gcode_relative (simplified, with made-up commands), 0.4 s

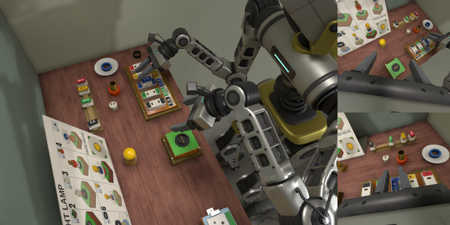R 465 -312 112, 82 3 -57, 4 -100 0, 24. L 431 34 294, 49 -44 -75, -67 -74 0, 83. Base. Camera 612 434 966, -19 -52 -83, -94 34 0

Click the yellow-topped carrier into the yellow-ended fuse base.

T1 G91 G1 X81.1 Y-22.1 Z-0.5 A0.0 B0.0 C-0.8 S24.5
